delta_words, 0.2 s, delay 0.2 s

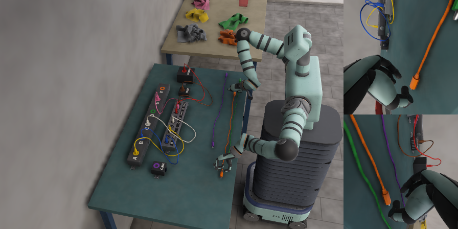R 331 1380 1635, 12 82 56, -97 -3 24, 11, tips 15 23 90, 14 56 92, 5 36 62. L 179 1384 1015, -16 82 -55, 97 3 -23, 11, tips 14 -22 90, 14 -56 91, 5 -36 62. Base. Camera 2275, -4 69 72, 100 5 0

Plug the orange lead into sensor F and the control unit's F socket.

R left 1 down 1 away 2 tipaway 0 open 1t500500500i500500500m500500500 L left 1 down 1 away 1 tipaway 0 close 1t500500500i500500500m500500500 B500500500
